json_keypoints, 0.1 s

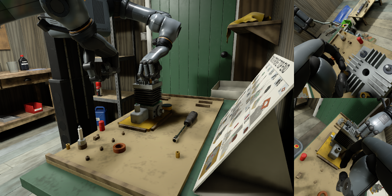R 463 -289 216, 0 0 -100, -5 100 0, 0, tips 17 34 107, 25 58 109, 6 44 75, -13 40 67. L 485 -59 177, 1 0 -100, 28 96 1, 0, tips 17 -36 106, 25 -57 108, 6 -45 63, -13 -42 57. Base. Camera 848 -650 301, -53 81 -26, 84 54 -5
{"right": {"points": [463.1, -289.6, 335.9, 463.7, -299.4, 215.8, 462.7, -279.4, 215.9], "thumb": [17.4, 34.4, 107.3], "index": [24.9, 57.7, 109.1], "middle": [5.6, 43.7, 74.9], "ring": [-13.1, 40.3, 67.2]}, "left": {"points": [483.6, -59.3, 296.9, 487.4, -49.2, 177.0, 481.9, -68.4, 176.9], "thumb": [17.1, -35.9, 106.4], "index": [24.9, -56.9, 107.8], "middle": [5.6, -45.0, 63.2], "ring": [-13.5, -42.1, 57.0]}, "base": [0.0, 0.0, 0.000]}

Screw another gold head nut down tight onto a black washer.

{"right": {"points": [464.0, -289.5, 335.6, 464.5, -299.2, 215.5, 463.5, -279.3, 215.6], "thumb": [17.4, 34.3, 107.3], "index": [24.9, 57.6, 108.4], "middle": [5.6, 44.4, 74.9], "ring": [-13.1, 40.4, 66.7]}, "left": {"points": [482.7, -62.2, 296.8, 489.9, -54.1, 176.9, 476.3, -68.7, 176.7], "thumb": [18.2, -41.5, 104.6], "index": [24.9, -51.0, 104.7], "middle": [5.6, -45.0, 63.1], "ring": [-13.3, -41.3, 57.7]}}
